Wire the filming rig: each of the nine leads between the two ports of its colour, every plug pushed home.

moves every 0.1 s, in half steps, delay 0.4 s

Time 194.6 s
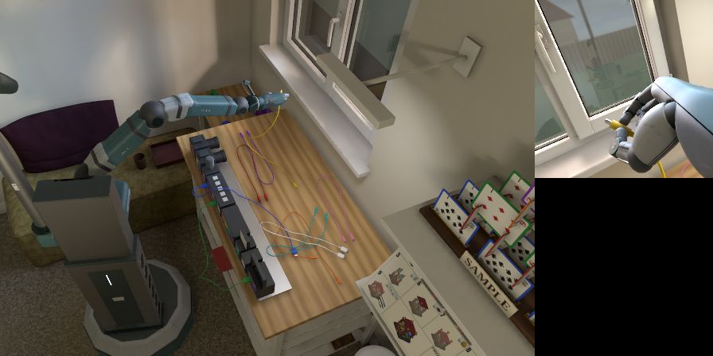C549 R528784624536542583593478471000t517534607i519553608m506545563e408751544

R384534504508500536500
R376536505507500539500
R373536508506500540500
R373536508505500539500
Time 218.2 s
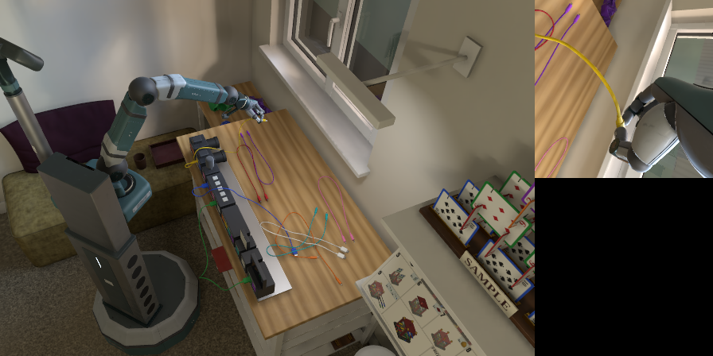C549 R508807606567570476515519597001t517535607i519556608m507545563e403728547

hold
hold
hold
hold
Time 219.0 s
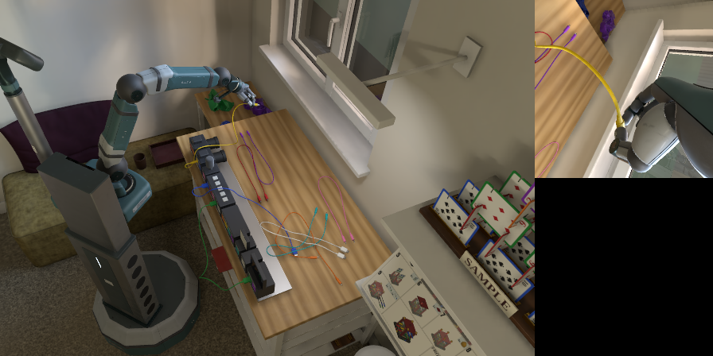C549 R499789610567571478507523597001t517535607i519556608m507545563e394723544

hold
hold
hold
hold
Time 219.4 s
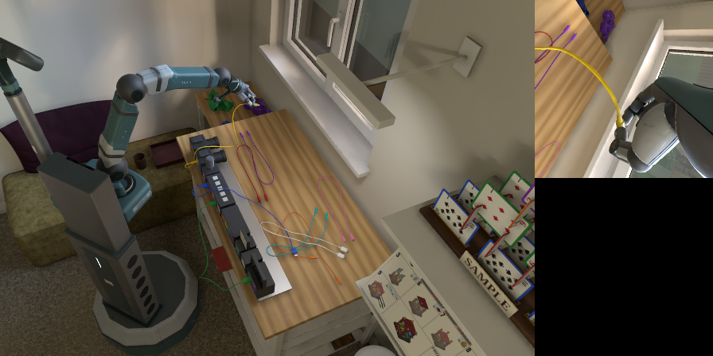C549 R499790610567571478507523597001t517535607i519556608m507545563e394723544

hold
B494500500
B480500500
B464500500
B454500500
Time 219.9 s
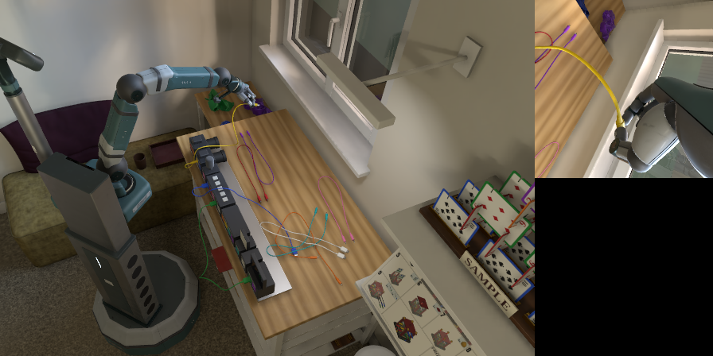C549 R499790610567571478507523597001t517535607i519556608m507545563e394723544

B453500500
B460500500
B474500500
hold
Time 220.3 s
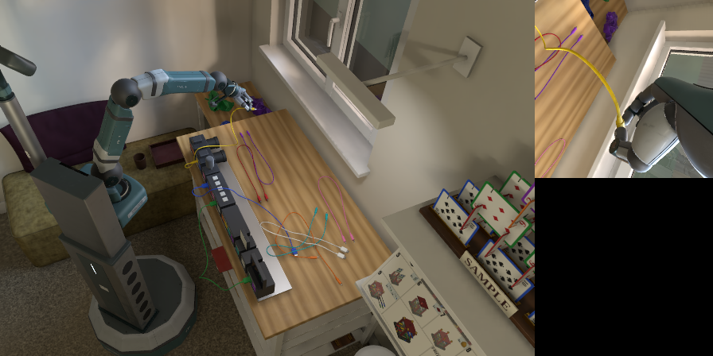C549 R494790601567571478507523597001t517535607i519556608m507545563e391723537

hold
hold
hold
hold
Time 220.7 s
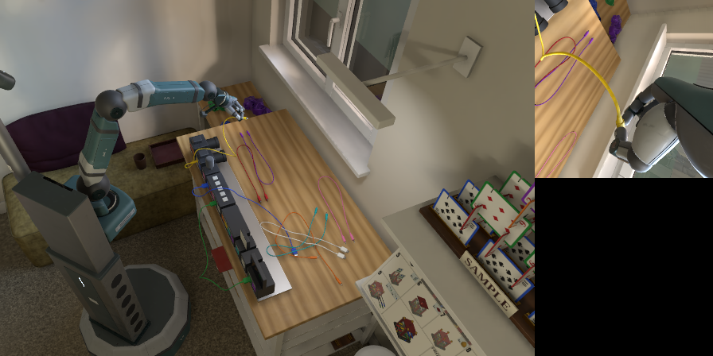C549 R487789587567571478507523597001t517535607i519556608m507545563e383723522

hold
hold
hold
hold
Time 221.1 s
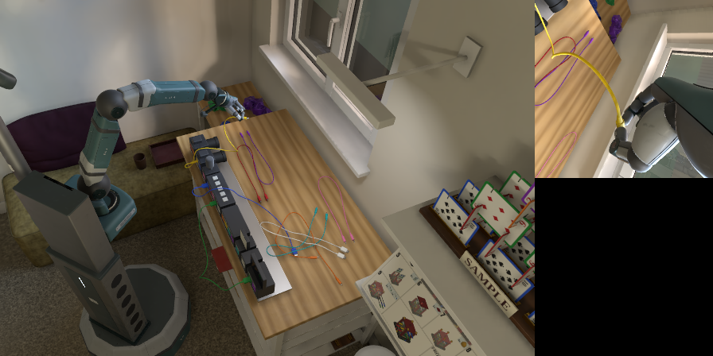C549 R488789588567571478507523597001t517535607i519556608m507545563e383723522

hold
hold
hold
hold
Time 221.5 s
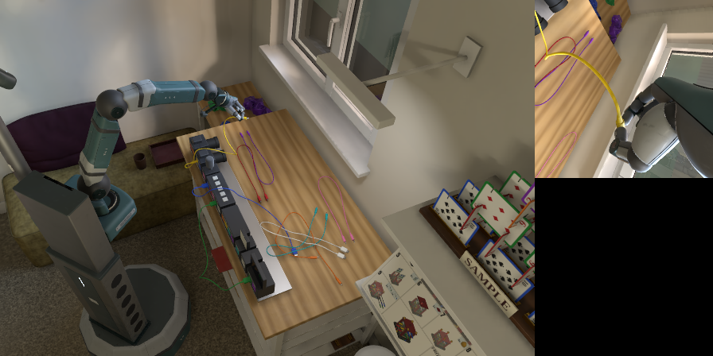C549 R488789588567571478507523597001t517535607i519556608m507545563e383723522

R489484499499496498500
R474466501496492498500
R455438500493486498500
R440416502489482496500
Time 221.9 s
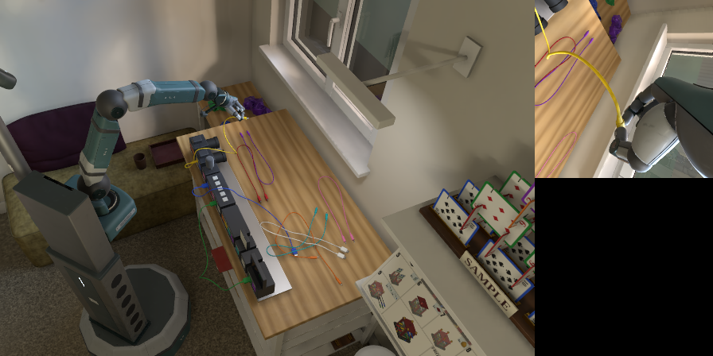C549 R488789588567571478507523597001t517535607i519556608m507545563e383723522

R432402501488478495500
R426398501488476495500
R423396501488476495500
R423396501488476495500
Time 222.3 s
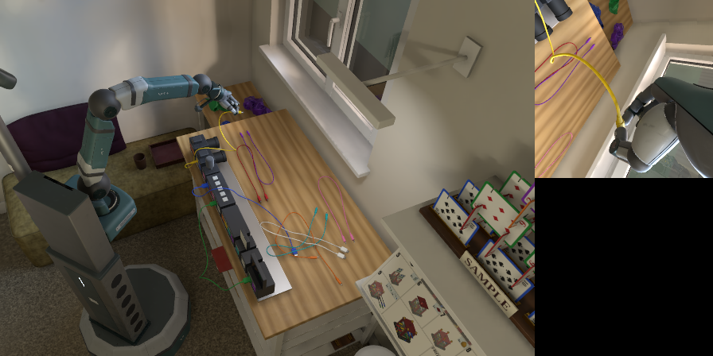C549 R483782588569569480502526597001t517535607i519556608m507545563e379721519

R425400499488476495500
R428408494488476495500
R426438477488478495500
R428474457488480495500
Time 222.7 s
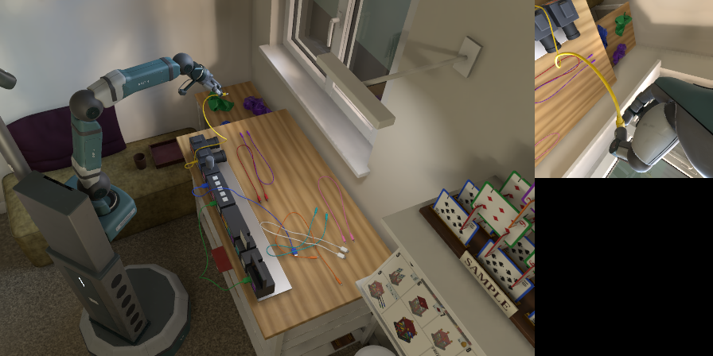C549 R467760589575565486487535593001t517535607i519556608m507545563e367717512

R432514432489484494500
R440546420489488494500
R464576425488492495500
R490596440488496495500
